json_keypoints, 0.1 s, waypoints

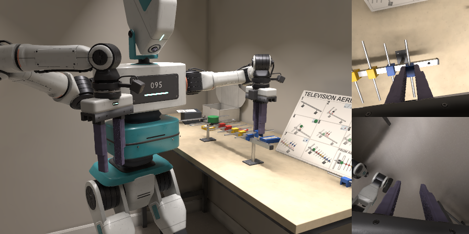R 400 -300 180, 0 0 -100, 35 -94 0, 46. L 326 353 143, 0 0 -100, 97 -23 0, 19. Base. Camera 1090 -610 452, -79 58 -21, 60 80 -1
{"right": {"points": [400.1, -300.3, 299.5, 388.2, -269.2, 179.6, 411.3, -330.8, 179.4]}, "left": {"points": [326.1, 352.5, 262.7, 345.1, 348.2, 142.7, 307.4, 357.2, 142.7]}, "base": [0.0, 0.0, 0.000]}

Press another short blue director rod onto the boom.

{"right": {"points": [399.4, -299.5, 299.1, 388.1, -268.7, 179.1, 411.6, -330.1, 179.1]}, "left": {"points": [325.4, 352.1, 254.6, 335.0, 349.6, 134.6, 315.6, 354.1, 134.6]}, "base": [0.4, 0.1, 0.001]}
